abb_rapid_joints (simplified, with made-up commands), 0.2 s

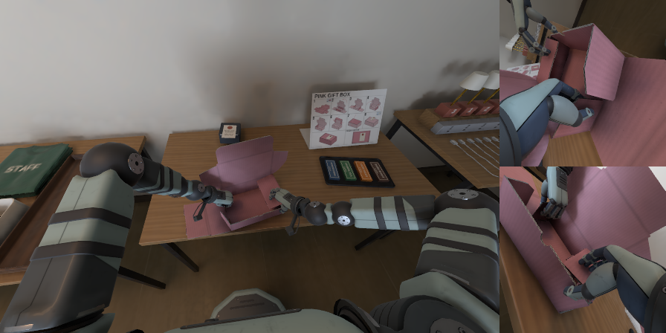R joints 86 60 51 122 -7 34 -94, 459 -157 881, 24 14 -96, 84 47 28, 52, tips 13 9 105, 18 70 106, 4 76 105, -10 74 102. L joints 106 1 9 89 -24 -3 -88, 504 53 834, 23 7 -97, -3 100 6, 0, tips 12 -31 103, 17 -41 104, 5 -40 103, -10 -45 100. Torso joints 787. Base. Camera 129 -11 1517, 65 -7 -76, -11 -99 0
T_ROB_R: MoveAbsJ [86.4,59.8,50.9,122.4,-6.5,34.0,-94.4], v10, fine, tool0;
T_ROB_R: g_MoveTo 51.7;
T_ROB_R: Set_thumb [12.7,8.9,105.0];
T_ROB_R: Set_index [17.6,70.0,106.0];
T_ROB_R: Set_middle [3.7,76.4,105.2];
T_ROB_R: Set_ring [-10.2,74.3,102.0];
T_ROB_L: MoveAbsJ [105.9,0.8,8.8,88.9,-24.5,-3.0,-88.0], v10, fine, tool0;
T_ROB_L: g_MoveTo 0.0;
T_ROB_L: Set_thumb [12.5,-31.3,103.3];
T_ROB_L: Set_index [17.0,-41.4,103.8];
T_ROB_L: Set_middle [4.8,-39.9,103.3];
T_ROB_L: Set_ring [-10.2,-45.0,100.1];
Set_torso [787.3];
Set_base [0.0,0.0,0.0];

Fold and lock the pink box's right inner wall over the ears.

T_ROB_R: MoveAbsJ [87.1,58.7,51.4,121.5,-4.6,33.7,-92.2], v40, fine, tool0;
T_ROB_R: g_MoveTo 47.4;
T_ROB_R: Set_thumb [12.6,11.6,104.9];
T_ROB_R: Set_index [17.5,69.7,105.0];
T_ROB_R: Set_middle [3.0,72.8,105.4];
T_ROB_R: Set_ring [-10.2,67.3,102.0];
T_ROB_L: MoveAbsJ [104.5,0.8,8.7,88.0,-24.4,-3.4,-88.1], v40, fine, tool0;
T_ROB_L: Set_thumb [16.5,-60.8,87.5];
T_ROB_L: Set_index [16.2,-27.1,96.2];
T_ROB_L: Set_middle [4.3,-33.5,99.8];
T_ROB_L: Set_ring [-10.2,-45.8,100.5];
Set_base [-0.1,0.0,0.0];
